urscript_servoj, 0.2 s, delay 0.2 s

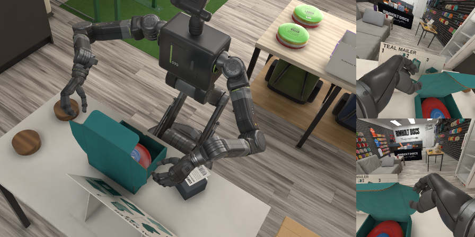R joints 68 58 -53 112 52 -50 82, 570 -176 302, 34 65 -68, 94 -25 23, 30, tips 15 24 124, 21 69 125, 4 69 125, -12 70 122, -28 72 109. L joints 52 44 -20 95 71 -64 56, 594 224 300, 17 -80 -57, -98 -21 1, 30, tips 15 -25 124, 21 -69 125, 4 -69 125, -13 -70 122, -28 -72 109. Torso joints 277. Base. Camera 1132 542 1378, -56 -28 -78, -55 83 10
servoj([1.1905, 1.0043, -0.9310, 1.9561, 0.9124, -0.8663, 1.4243]) # right
rq_move(176) # right
set_thumb([0.015, 0.024, 0.124]) # right
set_index([0.021, 0.069, 0.125]) # right
set_middle([0.004, 0.069, 0.125]) # right
set_ring([-0.012, 0.070, 0.122]) # right
set_little([-0.028, 0.072, 0.109]) # right
servoj([0.9007, 0.7740, -0.3508, 1.6665, 1.2430, -1.1245, 0.9826]) # left
rq_move(177) # left
set_thumb([0.015, -0.025, 0.124]) # left
set_index([0.021, -0.069, 0.125]) # left
set_middle([0.004, -0.069, 0.125]) # left
set_ring([-0.013, -0.070, 0.122]) # left
set_little([-0.028, -0.072, 0.109]) # left
set_torso([0.277])
set_base([0.000, 0.000, 0.0000])

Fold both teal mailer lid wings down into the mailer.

servoj([1.2021, 1.0119, -0.9085, 1.6921, 1.4154, -0.7919, 1.1081]) # right
rq_move(178) # right
rq_move(175) # left
set_ring([-0.013, -0.071, 0.122]) # left
set_base([0.000, 0.000, 0.0003])
